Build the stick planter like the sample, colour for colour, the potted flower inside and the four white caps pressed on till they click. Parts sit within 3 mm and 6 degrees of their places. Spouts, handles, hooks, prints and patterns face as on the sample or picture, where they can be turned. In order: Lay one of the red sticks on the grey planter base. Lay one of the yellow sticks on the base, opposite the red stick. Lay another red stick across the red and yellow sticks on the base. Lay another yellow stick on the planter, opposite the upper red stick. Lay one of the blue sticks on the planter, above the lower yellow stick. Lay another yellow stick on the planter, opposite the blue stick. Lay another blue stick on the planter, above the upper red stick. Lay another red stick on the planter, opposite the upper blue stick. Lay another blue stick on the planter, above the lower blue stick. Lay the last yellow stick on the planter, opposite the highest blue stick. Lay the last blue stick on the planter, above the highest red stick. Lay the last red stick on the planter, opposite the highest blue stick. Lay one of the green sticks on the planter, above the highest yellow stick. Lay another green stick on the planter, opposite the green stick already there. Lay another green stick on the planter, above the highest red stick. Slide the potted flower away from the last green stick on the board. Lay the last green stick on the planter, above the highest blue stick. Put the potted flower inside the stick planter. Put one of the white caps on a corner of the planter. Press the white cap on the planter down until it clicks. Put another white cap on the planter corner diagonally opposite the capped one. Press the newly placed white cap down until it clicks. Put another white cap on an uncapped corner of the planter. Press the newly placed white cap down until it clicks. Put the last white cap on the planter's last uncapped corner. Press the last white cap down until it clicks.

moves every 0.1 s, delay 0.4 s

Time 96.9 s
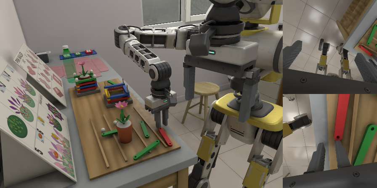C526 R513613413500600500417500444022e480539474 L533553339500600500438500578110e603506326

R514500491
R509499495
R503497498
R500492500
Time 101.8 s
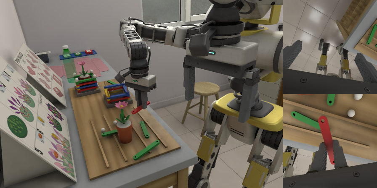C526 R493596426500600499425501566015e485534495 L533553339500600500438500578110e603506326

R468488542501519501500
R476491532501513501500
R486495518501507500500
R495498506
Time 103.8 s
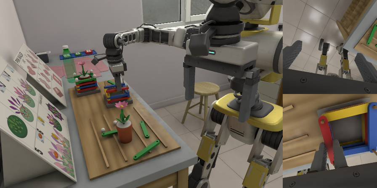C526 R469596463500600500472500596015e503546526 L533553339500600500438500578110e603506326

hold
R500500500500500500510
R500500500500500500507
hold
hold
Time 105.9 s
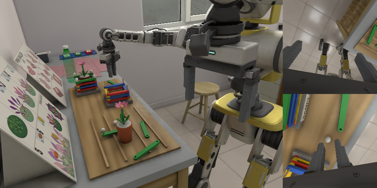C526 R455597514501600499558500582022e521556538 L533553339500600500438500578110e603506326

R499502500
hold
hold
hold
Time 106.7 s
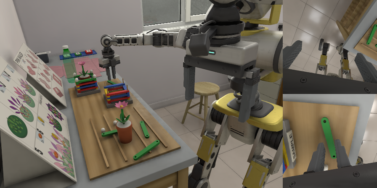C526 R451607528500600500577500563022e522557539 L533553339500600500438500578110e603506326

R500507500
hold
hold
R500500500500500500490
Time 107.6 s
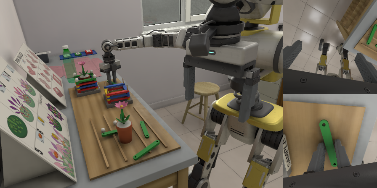C526 R451614528500600500577500564016e522557538 L533553339500600500438500578110e603506326

R500490498
R502478489500502500500
R503468477501505500500
R505468464501508500500
R506472455500509500500e488496494
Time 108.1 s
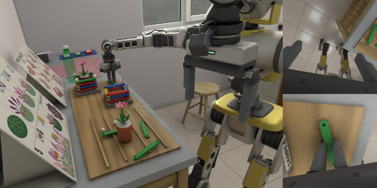C526 R451613528500600500577500564015e522557539 L533553339500600500438500578110e603506326

R507477450499511500500e487496493
R507480448499511500500e484494491
R508481448500511499500
R507481448500512499500
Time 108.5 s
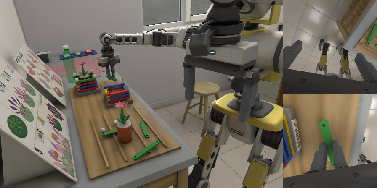C526 R452601518500600501581500558015e521556538 L533553339500600500438500578110e603506326

R507483448499511500500
R507486449499510500500
R506493459499508500500
R504500471500505500500
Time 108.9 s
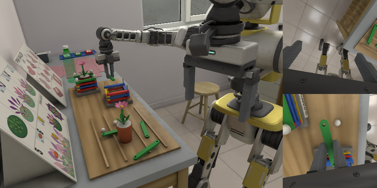C526 R455592496500600501590500544015e514553534 L533553339500600500438500578110e603506326

R502502485
hold
hold
hold
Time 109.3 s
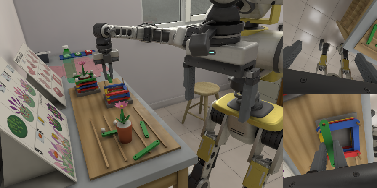C526 R457586475500600500595500531015e505546528 L533553339500600500438500578110e603506326

R500500500500501500500
R499500500
R492503498
R485507496
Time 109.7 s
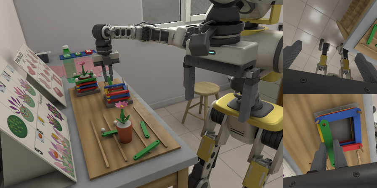C526 R458587471500600500596500529015e503545526 L533553339500600500438500578110e603506326

R489508496
R496507498
R500507500
R500509500
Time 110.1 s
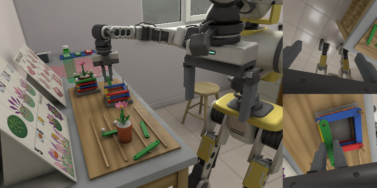C526 R456587471500600500596500528015e502545525 L533553339500600500438500578110e603506326

R500515500
R500520500
R500514501
R500505500
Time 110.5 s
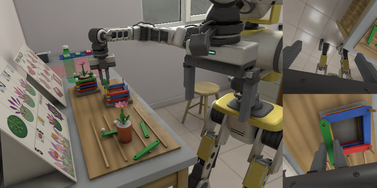C526 R453590470500600500596500528015e501544524 L533553339500600500438500578110e603506326

hold
hold
R500500500500500500510
R500500500500500500507
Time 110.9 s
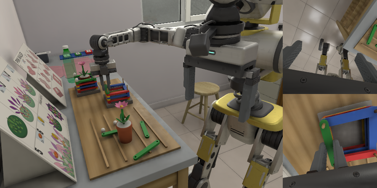C526 R453597470500600500596500528015e501545524 L533553339500600500438500578110e603506326

hold
hold
R500497500500499500500
R501484497499497500500
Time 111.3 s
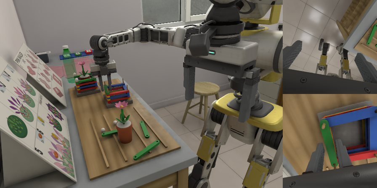C526 R453597470500600500596500528025e501545524 L533553339500600500438500578110e603506326

R504471491499494500500
R512467476499487500500
R518469461499481500500
R523477451499477499500e484481477
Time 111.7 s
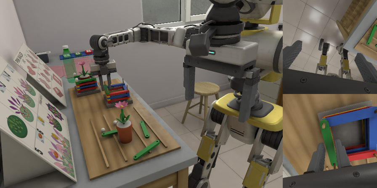C526 R453596470500600500596500529022e501545524 L533553339500600500438500578110e603506326

R525485447499475499500e483480473
R526490446499474499500e483481469
R526493445498473499500e483483464
R526493445498472499500e485482461
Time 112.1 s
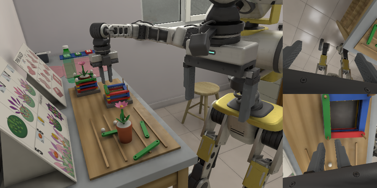C526 R459583458500600498587501549022e498542520 L533553339500600500438500578110e603506326

R526492445498472498500e486485456
R526492446498471498500e488488453
R526493446498471498500e491489450
R526492446498471498500e495489448
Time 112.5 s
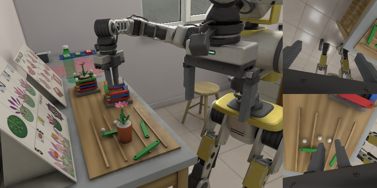C526 R469578434502600497561501580022e490533506 L533553339500600500438500578110e603506326

R526493446499471498500e499491445
R526499446499471498500
R526508448499472498500
R522524456499474498500
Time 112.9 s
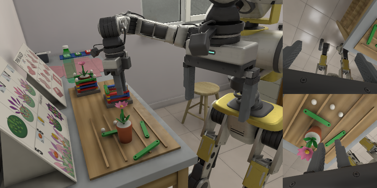C526 R480575410506600497521502598022e484527486 L533553339500600500438500578110e603506326

R517540465499475499500
R510552477499476499500
R506555487500478499500
R502548495500483499500
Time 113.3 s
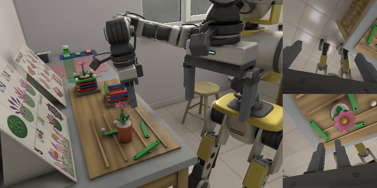C526 R491576387510599500478503598022e484525461 L533553339500600500438500578110e603506326

R501537498500488499500
R500520500499494500500
R500506501500498500500
R500500501500500500500
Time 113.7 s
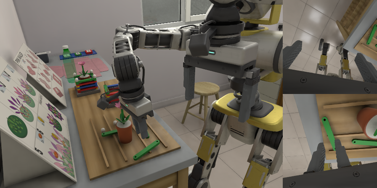C526 R495598377512599504447503584022e485536448 L533553339500600500438500578110e603506326

R500500500
R500502500
R499508500
R499516500500500501500
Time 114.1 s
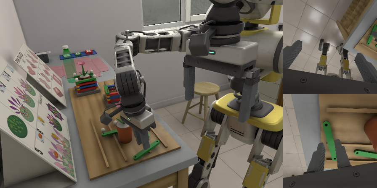C526 R495605377512599505440504580022e485541446 L533553339500600500438500578110e603506326

R500517500
R501512500
R501506500
R500502500
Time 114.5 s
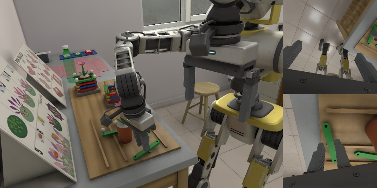C526 R495608377512599504440504580022e484542446 L533553339500600500438500578110e603506326

hold
hold
R500500500500500500489
hold
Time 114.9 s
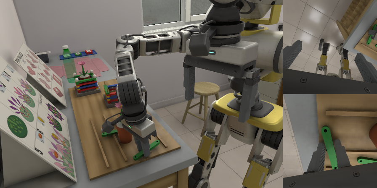C526 R495612377512599504440503580022e484544446 L533553339500600500438500578110e603506326

hold
hold
R500498500
R500494500
R499480500500496500500
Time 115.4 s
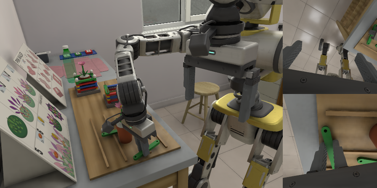C526 R495612377512599504440503580015e484544446 L533553339500600500438500578110e603506326

R499461501500488501500
R498447505499479502500e501472505
R497442510499472502500e501469510
R494444518498468502500
R491450528498466502500
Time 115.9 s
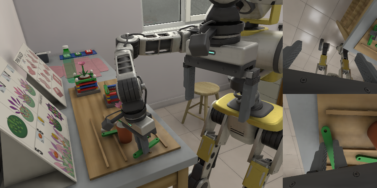C526 R495608377511599505438503578015e484543446 L533553339500600500438500578110e603506326

R488463540497465502500
R486481550497465502500
R484497556497466501500
R484506558498468500500
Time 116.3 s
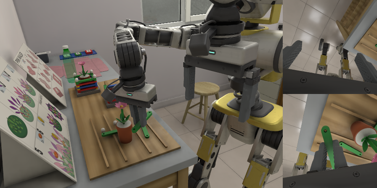C526 R493585382506600506413502549015e485531451 L533553339500600500438500578110e603506326

R484510558498475500500
R485511558499483500500
R485511558500491500500
R484510558
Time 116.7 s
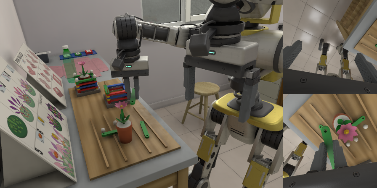C526 R488575402500600502400500499015e482529472 L533553339500600500438500578110e603506326

R484510559
R484510559
R485510559
R485510558
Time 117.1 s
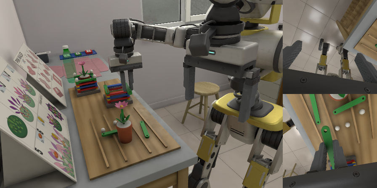C526 R482579428500600500404500472015e486536499 L533553339500600500438500578110e603506326

R486509552
R488507542
R493504528
R497502512
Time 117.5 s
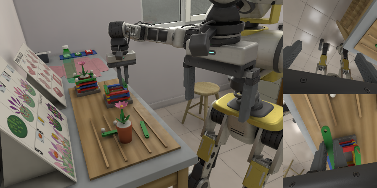C526 R476583453500600500404500472015e498543521 L533553339500600500438500578110e603506326

R499500502500499500500
hold
hold
R508503502e505505503
